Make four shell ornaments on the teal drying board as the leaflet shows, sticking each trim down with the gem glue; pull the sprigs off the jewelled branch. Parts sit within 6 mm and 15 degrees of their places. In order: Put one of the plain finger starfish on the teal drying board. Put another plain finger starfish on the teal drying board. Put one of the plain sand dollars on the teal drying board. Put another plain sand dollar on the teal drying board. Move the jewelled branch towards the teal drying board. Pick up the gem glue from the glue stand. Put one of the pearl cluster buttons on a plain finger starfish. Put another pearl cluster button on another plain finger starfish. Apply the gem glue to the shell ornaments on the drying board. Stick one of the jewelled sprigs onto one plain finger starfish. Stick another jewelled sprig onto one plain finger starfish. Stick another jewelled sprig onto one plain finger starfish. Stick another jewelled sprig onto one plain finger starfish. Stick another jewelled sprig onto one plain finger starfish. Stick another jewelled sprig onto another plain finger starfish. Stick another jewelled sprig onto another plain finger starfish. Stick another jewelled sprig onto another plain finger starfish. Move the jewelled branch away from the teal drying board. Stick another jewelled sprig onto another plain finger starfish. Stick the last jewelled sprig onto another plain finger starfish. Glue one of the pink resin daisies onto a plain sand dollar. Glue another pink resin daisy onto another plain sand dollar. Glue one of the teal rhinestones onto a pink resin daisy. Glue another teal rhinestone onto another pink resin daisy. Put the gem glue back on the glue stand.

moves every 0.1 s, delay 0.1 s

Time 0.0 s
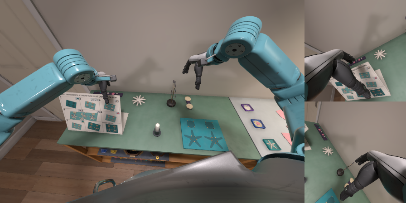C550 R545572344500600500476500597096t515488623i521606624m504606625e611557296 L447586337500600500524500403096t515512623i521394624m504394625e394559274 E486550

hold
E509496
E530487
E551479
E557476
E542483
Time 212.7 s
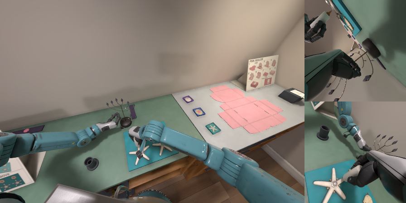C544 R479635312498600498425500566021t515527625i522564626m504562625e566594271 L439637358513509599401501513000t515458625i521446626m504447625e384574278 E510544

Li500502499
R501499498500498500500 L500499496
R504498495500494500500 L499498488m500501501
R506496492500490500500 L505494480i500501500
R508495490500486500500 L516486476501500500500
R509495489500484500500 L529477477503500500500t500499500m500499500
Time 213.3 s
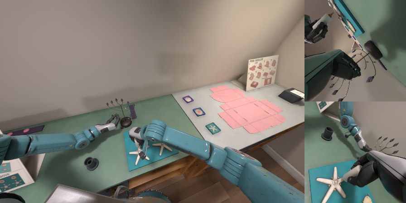C544 R481634310499600498418500557021t515527625i522564626m504562625e570592272 L441635352512509599401501512000t515457624i521446626m504448625e380571274 E510544

R510495488500483500500 L540471480504500500500t500505500i500497500m500495500
R510495487499483500500 L544468484504500500500t500510500i500492500m500491500
R510496487499484499500 L543470486504501500500t500512500i500491500m500490500
R509498488500485499500 L538473491503501500500
R508501489500487500500 L532478496503501500500
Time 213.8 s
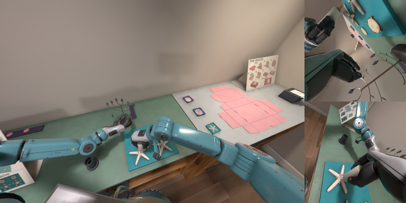C544 R486632304500600498405500532021t515527625i521564626m504562625e576589273 L460620344512503599401500512011t515465625i521440626m504440625e380572273 E510544

R507505492499491500500e508495500 L523484503m500499500
R504509496 L513491509
R501509499 L505497510
L501500506
R500502500 L501500503
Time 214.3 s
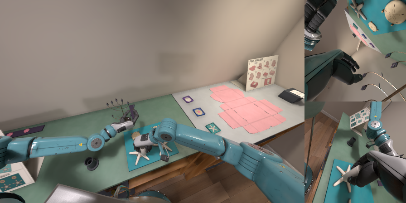C544 R489635300500600498402501519021t515527625i521564626m504562625e579588273 L470614346513500599401500513019t515470625i521437626m504436625e383575276 E510544

hold
hold
hold
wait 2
L500500506500499500500
L501499513
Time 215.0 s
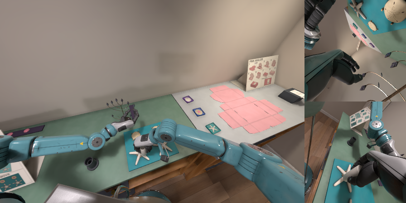C544 R489635300500600498402501519021t515527625i521564626m504562625e579588273 L471614347512500599401500512019t515470625i521437626m504436625e383575276 E510544

L502499518e506501510
L502500519500499499500e507501510
L501500515
Rt502509498m500499500 L501500510500500500500
L500500505
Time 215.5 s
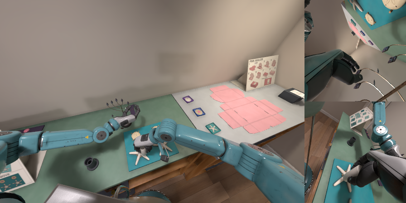C544 R489635300500600498402501519021t515527625i521564626m504562625e579588273 L471613355511500599401501511019t515470625i521437626m504436625e386576280 E510544

L500500503
L500500501
hold
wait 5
Lt500494500i500506500m500505500
hold
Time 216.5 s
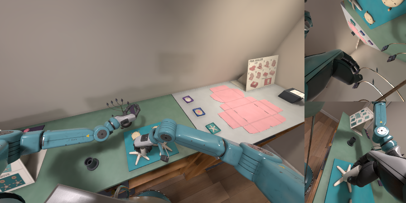C544 R489635300500600498402501519021t516528625i522564626m504563625e579588273 L472613356512500599401500512018t515470625i521437626m504436625e387576280 E510544

Lt500494500i500506500m500505500
Lt500494500i500499500m500499500
Lt500495500
Lt500495500
Lt500498499i500503499m500502500
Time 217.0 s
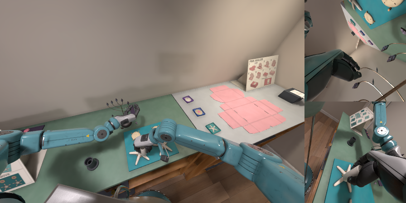C544 R489635300500600498402501519021t516528625i522564626m504563625e579588273 L472613356512500599401500512006t515461625i521440626m504439625e387576280 E510544

Li500504499
L500498500t500497500i500506500m500505500
L500495500m500505500
L500494500i500505500m500505500
Li500505500m500506500
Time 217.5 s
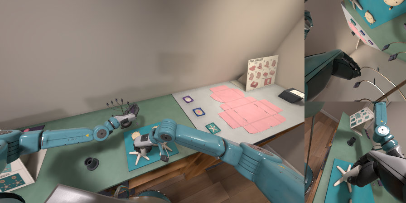C544 R489635300500600498402501519021t516528625i522564626m504563625e579588273 L472612356512500599401500512000t515458625i521445626m504445626e386575280 E510544

Lt500499499i500503499m500501499
Lt500498499
Li499502499m500499500
hold
R502497499 L500500496
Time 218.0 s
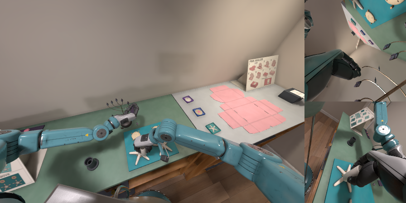C544 R489635300500600498402501519021t516528625i522564626m504563625e579588273 L472612356512500599401500512000t515458625i521447626m504447625e386575280 E510544

R505492499 L499500487
R510486498 L497501482502499502500
R514480497 L495502482506496505500
R517476497 L495505487510493510500t500499500i500501500m500499500
R519475497 L496509492514490515500t500504500i500497500m500495500
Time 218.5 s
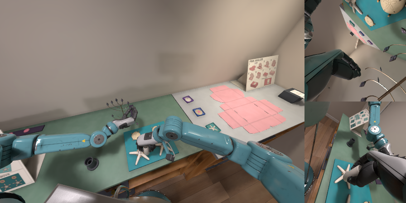C544 R494627299500600498402500519021t516528625i522564626m504563625e586585273 L469612348506492600401492506000t515458625i521447626m504447625e384576277 E510544

R519476496500500500500 L498512494516488518500t500510500i500491500m500491500
R517478497 L499514491516487521500t500511500i500492499m500491500
R513482498 L500516488515486523500i500492500e517522499
R509487498 L501517486514485524500i500496500
R506491499t500508498m500498499 L500517485513485525500
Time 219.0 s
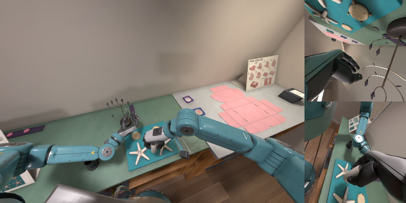C544 R503616297500600498402500519021t516528625i522564626m504563625e593580272 L468619343491463593413457475017t515469625i521437626m504437625e393587275 E510544

L499517485511486526500
L498516485509486526500
L497515486507486526500
L496514489505486527500
L494513491504486528500
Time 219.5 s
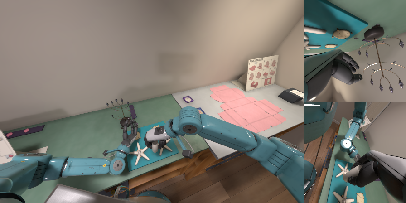C544 R503615297500600498402500519021t515527624i521564626m504562625e594580272 L467626335491445583447432450018t515469625i521437626m504437625e400596272 E510544

L491511493503487528500e512509497
L489510496501487528500e510506499
L488508498500487528500
L486507500498488528500
L483506503497488528500
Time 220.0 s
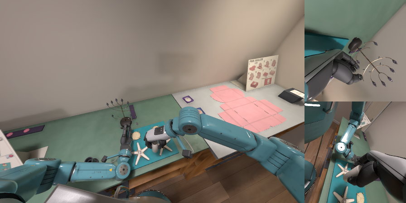C544 R503615297500600498402500519021t515527624i521564626m504562625e594580272 L462631333502440580502420440018t515469625i521437626m504437625e406601269 E510544

L481504506496488529500
L481503507495489529500
L479502509494489528500
L478502510492489527500
L478502511491489527500e496495508
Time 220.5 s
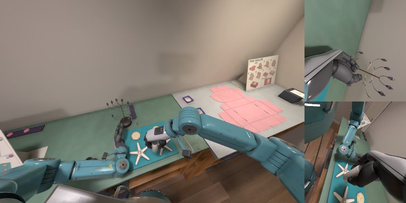C544 R503615297500600498402500519021t515527624i521564626m504562625e594580272 L452634337514453587555430453018t515469625i521437626m504437625e406601269 E510544

L477502511490490528500e496494508
L477501511489490528500e496494506
L477502509489490527500e497495505
L478503508488490526500e498495506
R501500500 L480504506487490525500
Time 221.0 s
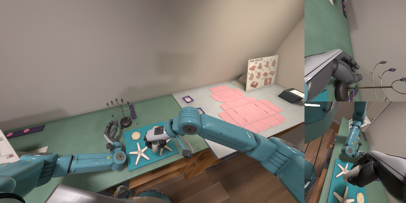C544 R503615297500600498402500519021t515527624i521564626m504562625e594580273 L439636343515478597590462478018t515469625i521437626m504437625e404598273 E510544

L482505504486491525500
L485505503487492522500
L489505504489494517500
L494504507492496511500
L498503511496498505500
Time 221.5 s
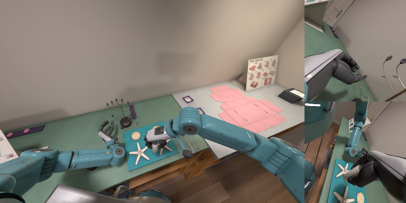C544 R503615297500600498402500519021t515527624i521564626m504562625e594580272 L431640345504505600600498496018t515469625i521437626m504437625e404597275 E510544

L500501512
L500500507
L500500503500500500500
hold
hold
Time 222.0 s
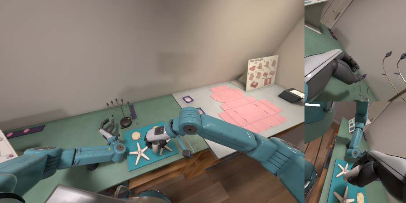C544 R503615297500600498402500519021t515527624i521564626m504562625e594580272 L431640349503507600600500497018t515469625i521437626m504437625e406597277 E510544

hold
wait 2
L501501506
Rt502509498i499493498 L501501513
L501501517500499500500
L501501517
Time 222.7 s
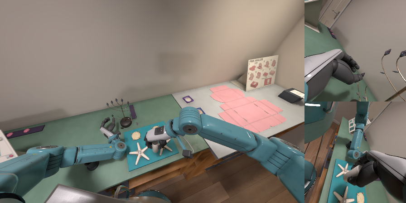C544 R503615297500600498402500519021t516527625i521564626m504562625e594580272 L431640353503507600600500497018t515469625i521437626m504437625e407597278 E510544

L501501514
L500501510
L500500506
hold
hold
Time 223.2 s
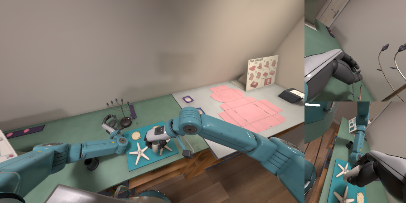C544 R503615297500600498402500519021t516527625i521564626m504562625e594580272 L431641359502507600600500498018t515469625i521437626m504437625e411597281 E510544

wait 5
Rt500508498
hold
hold
L500500501
hold
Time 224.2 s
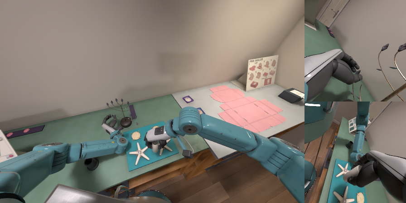C544 R503615297500600498402500519021t515527624i521564626m504562625e594580272 L431641359502507600600500498018t515469625i521437626m504437625e411597281 E510544

L500500501
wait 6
Lt500493500i500506500m500505500
hold
Lt500493500i500506500m500505500
Lt500499500i500507500m500505500
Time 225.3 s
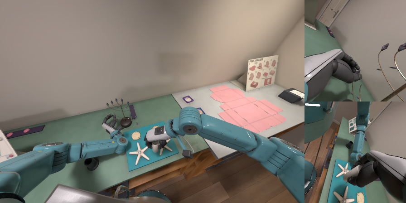C544 R503615297500600498402500519021t515527624i521564626m504562625e594580272 L431641359502507600600500498009t515465625i521442626m504441625e411597281 E510544

Lt500498499i500502499m500501499
Lt500497499
Lm500500499
hold
hold
